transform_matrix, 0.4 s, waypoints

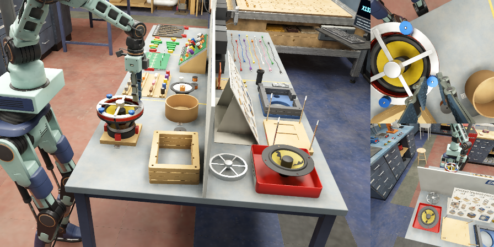R 456 66 169, 0 0 -100, 14 99 0, 23. Base. Camera 757 -1196 831, -6 85 -53, 99 10 4
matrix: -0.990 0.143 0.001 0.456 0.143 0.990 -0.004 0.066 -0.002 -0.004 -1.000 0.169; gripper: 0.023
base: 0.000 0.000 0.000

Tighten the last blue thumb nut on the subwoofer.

matrix: -0.800 0.600 0.000 0.454 0.600 0.800 -0.003 0.065 -0.001 -0.002 -1.000 0.170; gripper: 0.015
